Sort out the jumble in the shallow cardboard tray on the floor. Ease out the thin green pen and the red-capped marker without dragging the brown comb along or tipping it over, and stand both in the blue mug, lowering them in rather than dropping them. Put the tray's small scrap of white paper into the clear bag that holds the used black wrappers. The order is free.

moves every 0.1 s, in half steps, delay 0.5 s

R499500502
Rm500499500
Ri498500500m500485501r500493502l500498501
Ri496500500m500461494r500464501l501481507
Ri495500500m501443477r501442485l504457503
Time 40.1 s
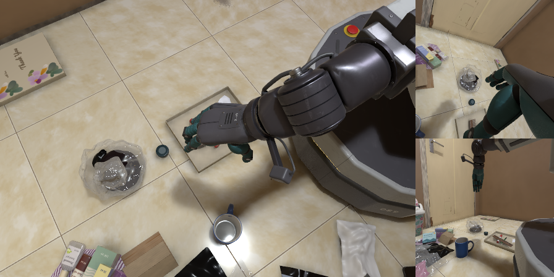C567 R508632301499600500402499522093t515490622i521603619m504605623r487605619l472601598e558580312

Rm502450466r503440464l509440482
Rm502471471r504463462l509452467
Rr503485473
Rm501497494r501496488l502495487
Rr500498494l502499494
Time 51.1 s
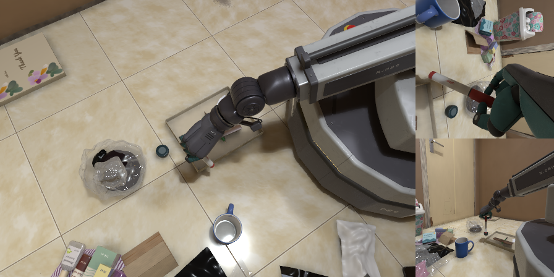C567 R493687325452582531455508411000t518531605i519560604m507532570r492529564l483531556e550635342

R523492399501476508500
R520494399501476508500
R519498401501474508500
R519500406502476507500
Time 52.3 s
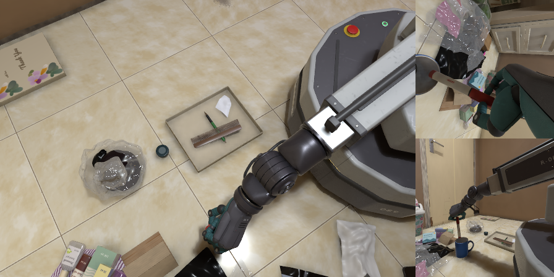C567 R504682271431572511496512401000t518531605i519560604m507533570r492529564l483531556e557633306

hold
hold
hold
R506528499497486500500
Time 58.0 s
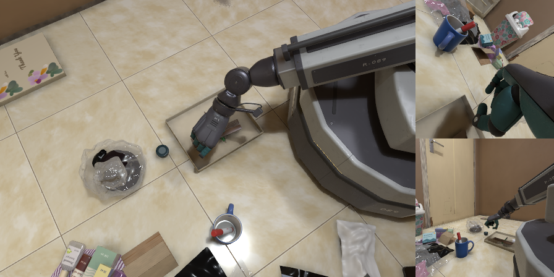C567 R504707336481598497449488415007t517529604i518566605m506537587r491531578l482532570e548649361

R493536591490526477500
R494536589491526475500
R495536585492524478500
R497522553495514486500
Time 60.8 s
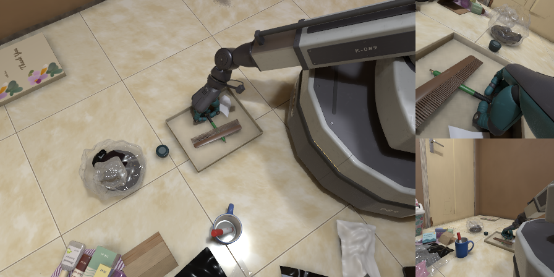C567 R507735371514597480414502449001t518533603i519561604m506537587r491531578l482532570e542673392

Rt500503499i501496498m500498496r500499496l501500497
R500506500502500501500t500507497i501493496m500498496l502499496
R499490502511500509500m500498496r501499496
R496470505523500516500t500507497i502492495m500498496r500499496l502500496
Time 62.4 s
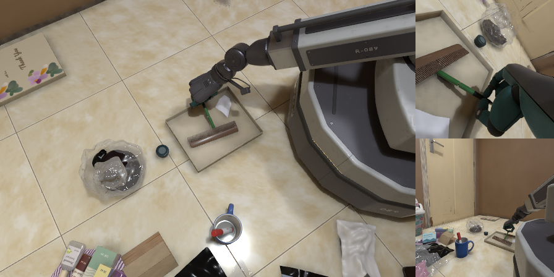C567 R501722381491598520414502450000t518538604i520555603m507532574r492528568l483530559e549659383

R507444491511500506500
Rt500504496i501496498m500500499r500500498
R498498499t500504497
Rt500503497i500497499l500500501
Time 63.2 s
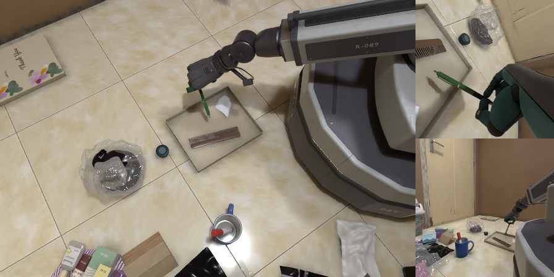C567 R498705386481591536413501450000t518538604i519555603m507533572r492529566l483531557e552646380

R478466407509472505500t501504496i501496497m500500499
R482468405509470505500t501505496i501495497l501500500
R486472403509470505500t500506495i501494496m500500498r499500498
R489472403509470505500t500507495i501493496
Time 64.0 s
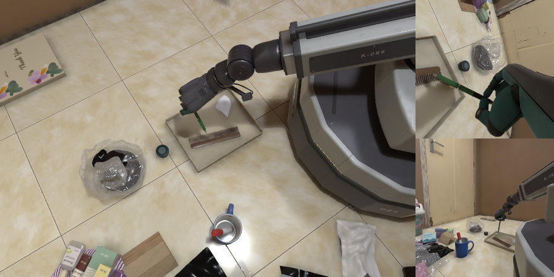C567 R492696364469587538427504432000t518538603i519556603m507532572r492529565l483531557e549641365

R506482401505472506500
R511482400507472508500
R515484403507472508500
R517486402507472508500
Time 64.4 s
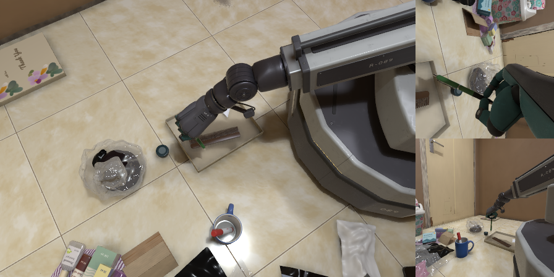C567 R490690340457582537444508417000t518538603i519556603m507532570r492529565l483531557e548637351

R521488400507472508500
R525490403505472506500
R527492402505472506500
R531492405507472508500
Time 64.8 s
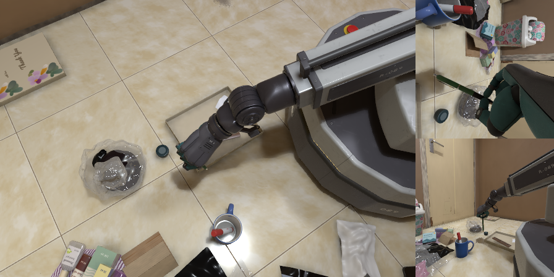C567 R491685319446577533461511409000t518538603i519556603m507532570r492529564l483531557e549634338

R535494406505472509500
R538496408504474508500
R541498411504474508500
R528498438504482505500
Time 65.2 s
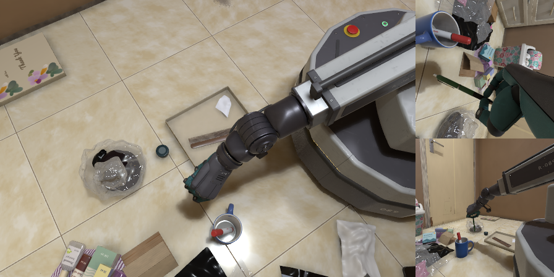C567 R494683300437573526477515404000t518538603i519556603m507532570r492529564l483531557e552633324

R511500476
Rt501507495
Rt501504496i501496498m500500499
R500500500497498500500t500503497i500497499m501500500
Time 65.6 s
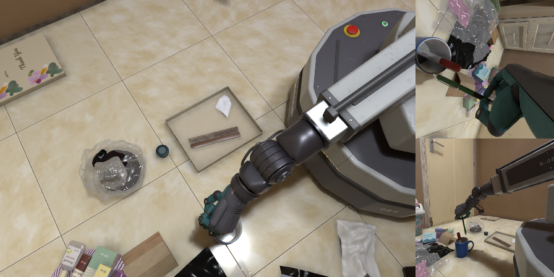C567 R502681277427567515497519402000t518538603i519556603m507532570r492529564l483531557e557633311

R506518502496488499500m500500501l500500501
R514540508493476499500m500500502r499501499l500500502
R514552511490470500500t501504497i501496498
R511552511489468501500t500505496i501495497r500500499l501500501
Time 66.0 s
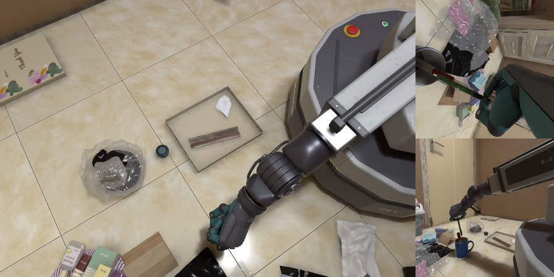C567 R505681272425565512502521402000t518538603i519556603m507532570r492529564l483531557e559633306

R507550513489468501500i501494497m500500499l501500500
R507550513487468500500t500506495i501493496r500500498
R507548510487468500500t501507495
R505546509489470501500m500500499
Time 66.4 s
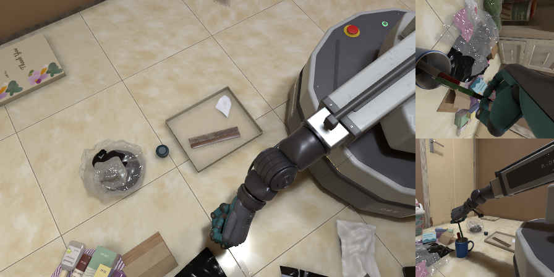C567 R506686272425566504511518402000t518538603i519556604m507532571r492529564l483531557e559637309

R504540508492474501500t501506496l501500500
R504532508494480501500t501503498i501496498
R504518505497488500500t500502499i500498499r500500499
R500506503t499500500i500501500r500500501l500500501
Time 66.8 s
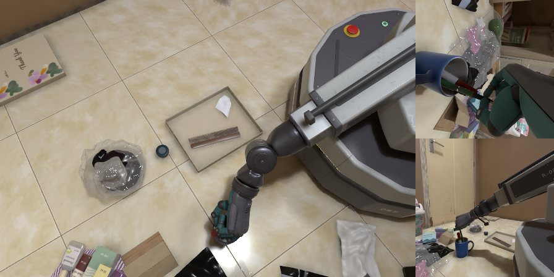C567 R509697274426565481533511406000t518539603i519556604m507532571r492529564l483531557e555648318

Rt500499500r500500501
Rr499500500
Rt501498500i500501500r500500499
Rt500497500i499504501m500500503r500500501l500500502
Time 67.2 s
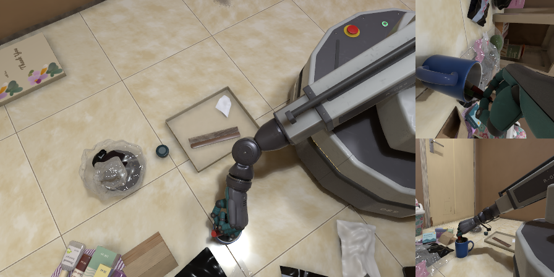C567 R510705275430562464550505414000t518538603i519556604m507532570r492529564l483531557e550658324

Rt500494500i499507501r500501505l500500506
Rt500491502i499509501m499502510r499501506l500500505
Rt499493502m500501506l500501509
Rt499497500m499503510r500501503l500501506
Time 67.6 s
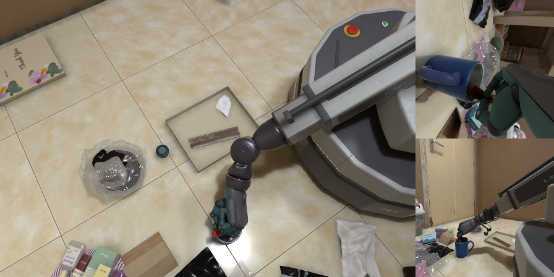C567 R510706275431562462552505415000t518537603i519557604m507532570r492529565l482530557e549659325

Rm500502507r500501503l500502505
R500498500m500502507r500501503l500502504
R498484496501508498500m500501503r499501503
R495466494507520498500m500501502
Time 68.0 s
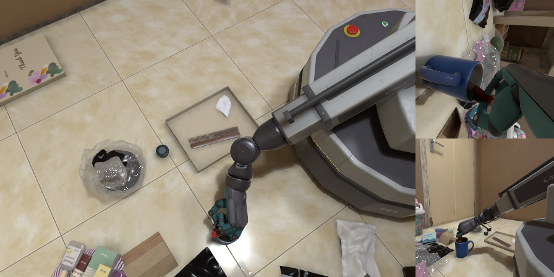C567 R510706275431562462552505415002t518531604i518564605m507533574r492530570l482530562e549659325

R493456492510528497500r500500502
R495456491510528497500l501500501
R493454490510528500500
R493454490510528500500l501500501
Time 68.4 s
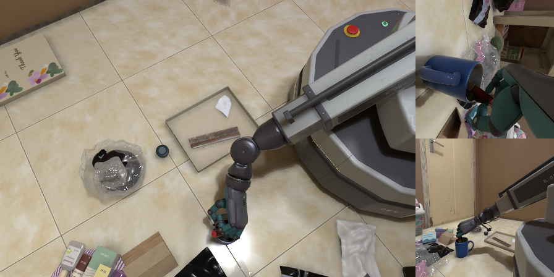C567 R510706275431562462551505414008t517528604i518567605m507536585r492531575l481532568e549659325

R495468494506520499500
hold
hold
hold
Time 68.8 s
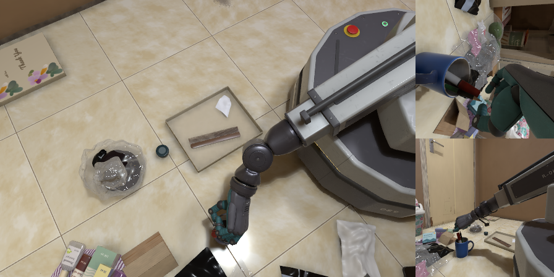C567 R509697274427565480534510407009t517528604i518567605m507536587r491532578l481532570e553650319

Rt500500501i499501501
Rt501495506i498507507
Rt503483514i497520514
Rt501472516i498530512
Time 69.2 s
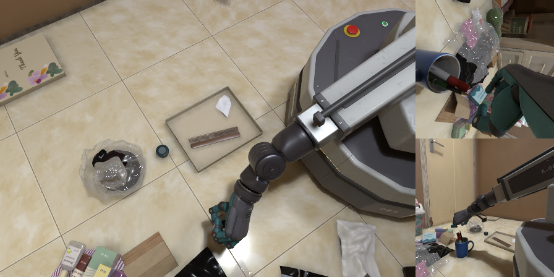C567 R507692273425566491523514404009t517528604i518567605m507536587r492532578l482532570e556643315

Rt498470511i500527505
Rt498479504i501514500
Rt499488501i501506499
Rt500495500
Rt498498500
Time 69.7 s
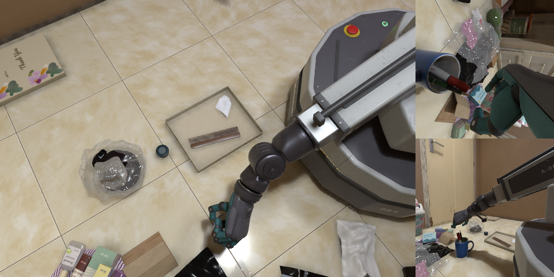C567 R508692273425566491523514404026t519518615i515581617m507536587r492532578l482532570e557643315

R499498517500500497500t498504500i500497501
R502500557501502488500t498507500i499494502
R505502592500506480500t499510500i499491503
R504504606500506477500t499510499i499490502
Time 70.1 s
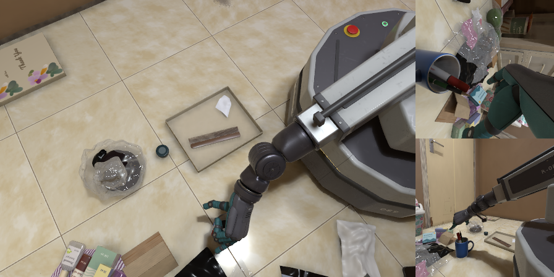C567 R508692273425566491523514404064t517491622i516602619m507536587r492532578l482532570e557643315

R502506608501506476500t500511500i500490502
R501508610502506474500t500511500i500490502
R501510607502506474500t500510500i500492501
R502512605503506477500t500507500i500491501
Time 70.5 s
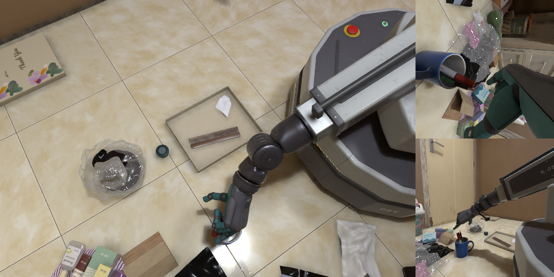C567 R508692281429570492523513404057t515495622i515598620m507536587r492532578l482532570e556642319

R502514608503506477500t500506500i500495500
R502516608504506475500t500505500i500496500
R502518608504506475500t500505500i500500499
R501520607502508474500t500499500i500500499
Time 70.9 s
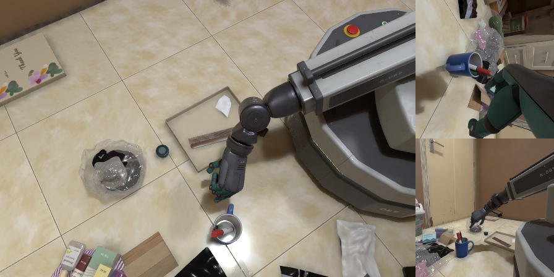C567 R509694304442581495521509403037t515509622i515586623m507536587r492532578l482532570e553640337

R501524607502508474500t500500499i500497500
R502526605504506475500t500501500
R502528605503506477500t500503500
R501528604503506477500t500501500i500497500
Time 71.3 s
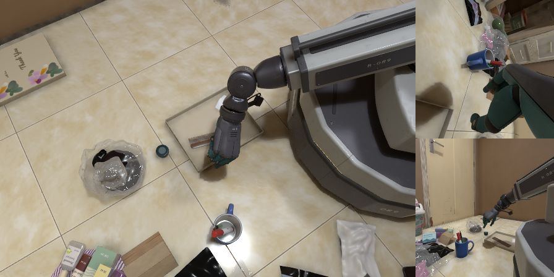C567 R511697326456590498519507402026t515517622i515579623m507536587r492532578l482532570e549640354

R502530605504506475500t500506499i500492500m500499498r500499498l501500498
R502532605504504475500t500501500i500499500m499500500r499500500l501500500
R501534604503504477500i500502500l500500501
R501536604503506477500r500500501
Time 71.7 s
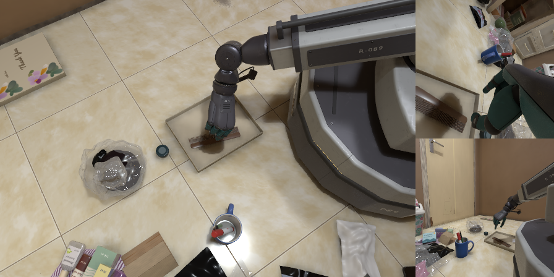C567 R512702349472596500515504401024t515518622i515576623m507536587r492532578l482532570e543643371

R502532585503506480500
R501518548
hold
R499500502501500498500
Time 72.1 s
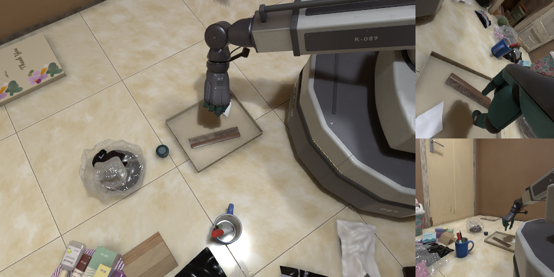C567 R514709371488599502512503401018t515521622i515572623m506536586r491531578l482532570e536648388

hold
hold
R517526498
R532552494
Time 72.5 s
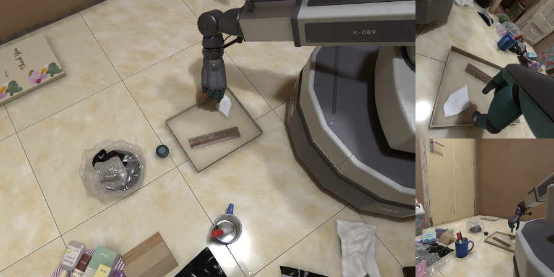C567 R514714385499600502509502400021t515520622i515575623m506536587r491531579l481532571e530654403

R535558494
R526550495
R514540498
R504532501
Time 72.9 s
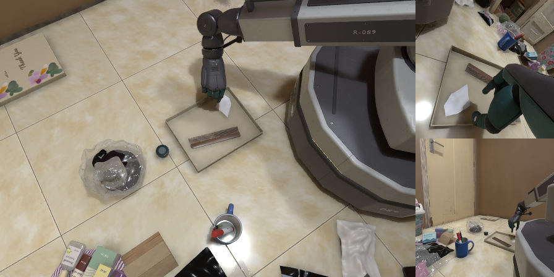C567 R515714385499600503509503400021t515520622i515575623m506536587r491531579l481532571e530653403

R500526500
R500526500
R500516500
hold
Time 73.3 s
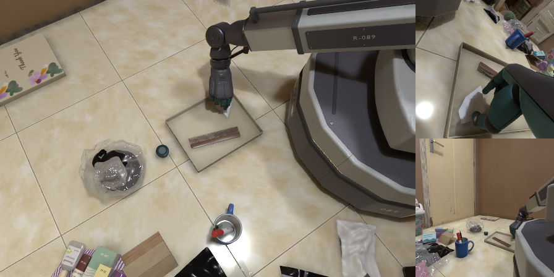C567 R521726384499600503509503400021t515520622i515575623m506536587r491531579l481532571e535663402

hold
Rt500504500i500496500
Rt500507500i500494500
Rt500510500
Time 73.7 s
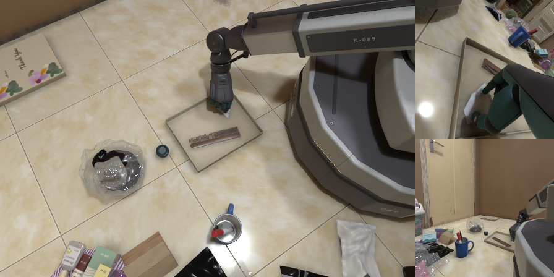C567 R521730384499600502509502400021t515520622i515575623m506536587r491531579l481532571e535667402

Rt500507500i500491499
Rt501516496i502479496m501499498r500499497l501500499
Rt503532488i505465489m501498496r500499496l502499496
Rt505542480i508457481m501498496r500499496
Rt504528485m500498496r500499496l502499496
R499498502i504473485m500498496r500499496l502500496
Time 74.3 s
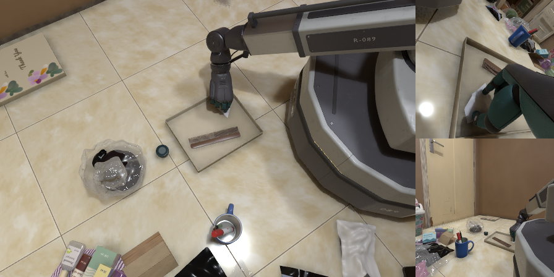C567 R521730384499600503509503400018t515521622i515572623m506536587r491531579l481532571e535667402

R499484502t504529484i506470482m500499496r500499496l501499496
R500454500t505532483i507468480m500499496r500499496l501499496
R501420498t505534482i507466478m500499496r500499496l501499496
R500424500m500499496r500499496
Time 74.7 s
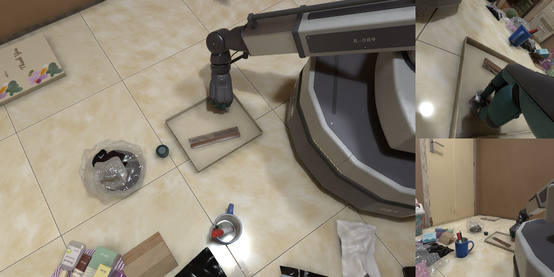C567 R521731384500600503509503400000t516537618i519552619m507535583r492530576l483531567e535668402

R500460500t505533481i508463477m500499496r500499496
Rt505533480i508463476m500499496r500499496l500501499
R500500500i508462476m500500496r500500496l500501499
Rt506534479i509461475l500501499
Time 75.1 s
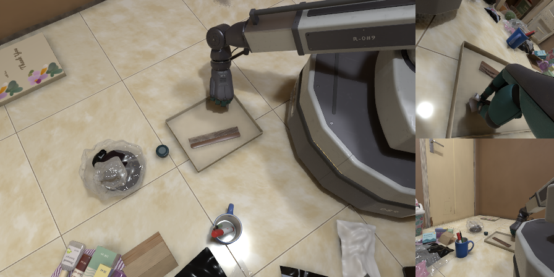C567 R521724384499600503509503400000t516539618i517553620m507533578r492529571l484530562e536664402

Rm500501498l500501499
R483490489502504501500r500500497
R450470469502514504500m500500499
R426456455505522506500r500501498
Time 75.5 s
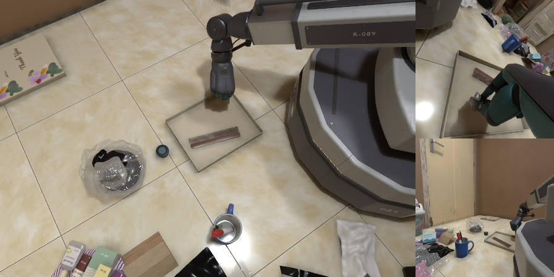C567 R521717384499600503509503400000t515541619i517554621m507532574r492528568l484530559e536655401

R418454452505526506500
R417456451504526508500
R416460448504526511500
R415462447505526509500
R415462447505526509500
